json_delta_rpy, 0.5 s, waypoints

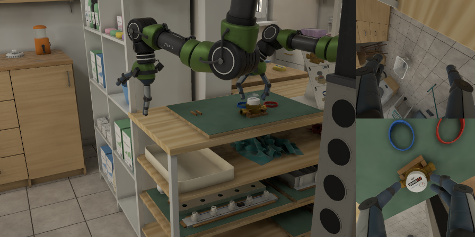R 473 -89 949, 0 0 -100, -51 -86 0, 60, tips 0 -39 145, 12 38 147, -12 38 146. L 515 386 1010, 53 19 -83, -78 -26 -56, 126, tips 0 75 145, 12 -74 147, -12 -74 147. Base. Camera -651 786 1360, 85 -41 -34, -45 -89 -3

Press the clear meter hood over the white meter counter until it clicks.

{"right": {"position": {"x": 143.9, "y": -109.2, "z": 4.3}, "rotation": {"roll": 0.2, "pitch": -0.2, "yaw": 1.4}, "grip": 0.48, "thumb": {"thumb_x": 0.0, "thumb_y": -0.7, "thumb_z": 0.0}, "index": {"index_x": 0.0, "index_y": 0.8, "index_z": 0.0}, "middle": {"middle_x": 0.0, "middle_y": 1.0, "middle_z": 0.0}}, "left": {"position": {"x": 0.3, "y": 0.0, "z": -0.1}}, "base": {"forward": 0.0, "left": 0.1, "turn_left": 0.0}}
